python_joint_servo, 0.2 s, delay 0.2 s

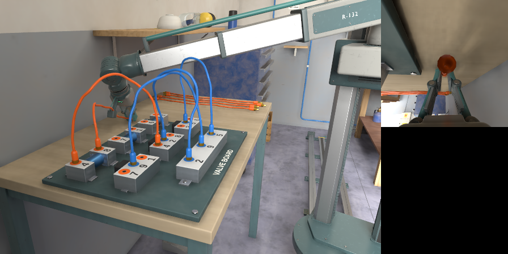R joints 53 77 229 228 -32 -86 -72, 480 -759 20, -50 -21 -84, 40 -92 0, 13. Torso joints 698. Base. Camera 1192 42 355, -76 -55 -34, -59 81 0
arm.servo_j([0.918, 1.343, 0.229, 0.228, -0.552, -1.508, -1.250])
arm.gripper.move(0.013)
torso.move(0.698)
base.move(0.000, 0.000, 0.000)

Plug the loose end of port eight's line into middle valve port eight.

arm.servo_j([0.913, 1.366, 0.224, 0.224, -0.502, -1.506, -1.271])
arm.gripper.move(0.000)
